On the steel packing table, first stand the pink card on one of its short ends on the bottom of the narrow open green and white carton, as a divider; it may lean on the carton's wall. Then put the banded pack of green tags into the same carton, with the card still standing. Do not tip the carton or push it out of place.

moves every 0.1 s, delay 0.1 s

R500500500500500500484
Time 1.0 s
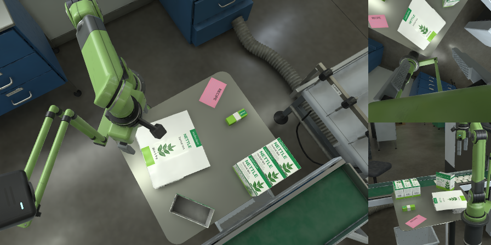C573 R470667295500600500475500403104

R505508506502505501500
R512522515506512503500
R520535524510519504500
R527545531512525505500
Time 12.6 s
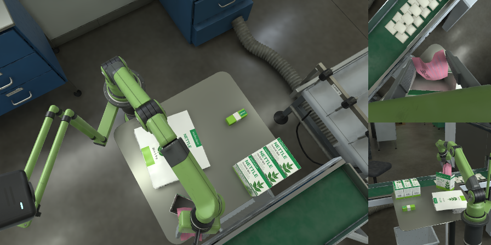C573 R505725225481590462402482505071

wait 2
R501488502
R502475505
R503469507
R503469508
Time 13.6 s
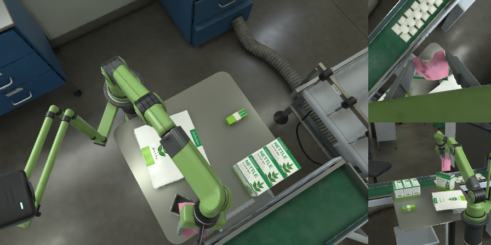C573 R507706229481590461402482506071

R502487507
hold
R500500500
hold
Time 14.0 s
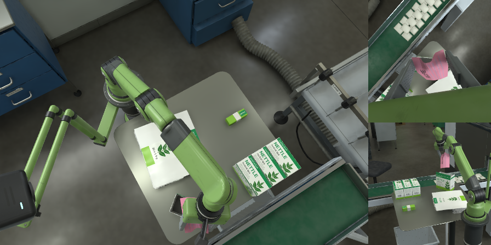C573 R509700233481590461402482505071

hold
R500501500
hold
hold
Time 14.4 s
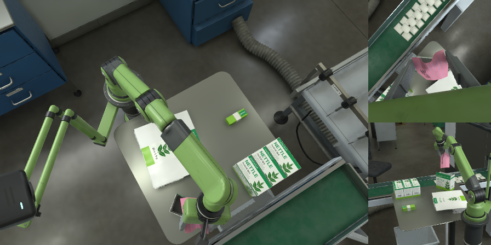C573 R509700233481590462402482506071

hold
R503505518503500499500
R507511538506500498500
R511514552509500498500
R511517559511501497500
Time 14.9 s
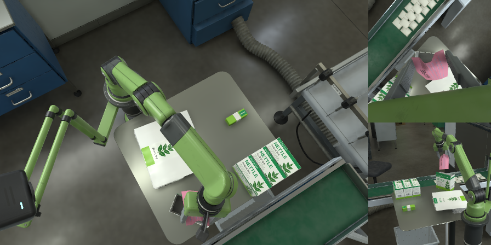C573 R510702240482592465402483505071

R512519562511501497500
R511520561511501497500
R511521560511501497500
R511522560511501497500
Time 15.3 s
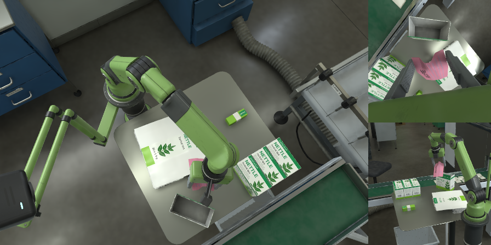C573 R515710265486597480401486503071

R512523561511500497500
R512523560511500497500
R511525559511501497500
R511527558511501497500
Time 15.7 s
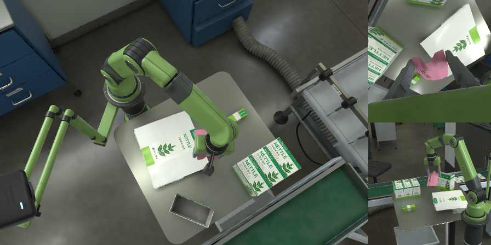C573 R520720291490599495400490502071

R511528557510500497500
R511529557510500497500
R511529556510501497500
R511530555510501497500
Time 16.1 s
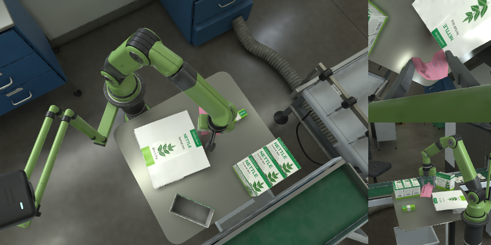C573 R525732316494599509400494502071

R511530554510500497500
R511530552510500497500
R509533546509501497500
R507534535506501497500
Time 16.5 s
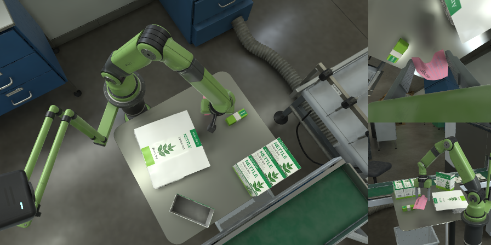C573 R530745339498597523400498502071

R505535522504500498500
R502534510
R500528503
R501521501
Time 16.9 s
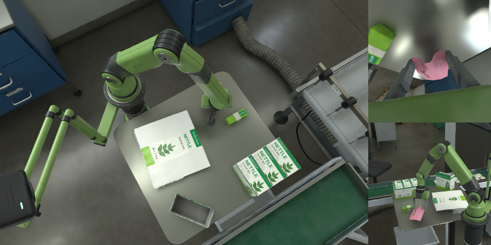C573 R531759350501596529400500503071

R501511500
R501503500500500500516
R500499500
R500497499
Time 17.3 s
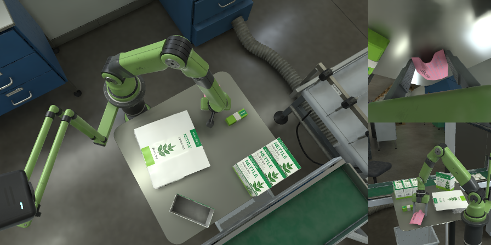C573 R532765350501596529400500503073

hold
hold
hold
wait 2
R500498501511500500500
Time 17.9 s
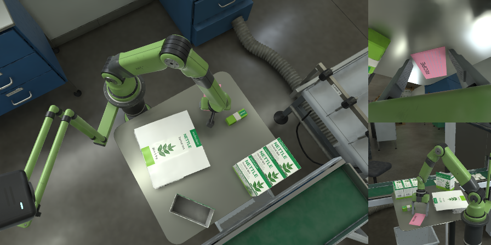C573 R532764350501596529400500503087

R500496501522500499500
R500494500528501499500
R500494500528501499500
R500499500522501499500
